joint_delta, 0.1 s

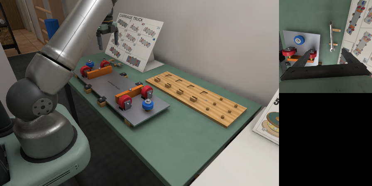R joints -11 48 55 75 -39 76 -38, 498 403 115, 0 1 -100, 97 22 1, 110. Torso joints 475. Base. Camera 27 -465 423, 53 65 -55, 78 -62 1

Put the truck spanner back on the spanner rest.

R525461516534523507501500
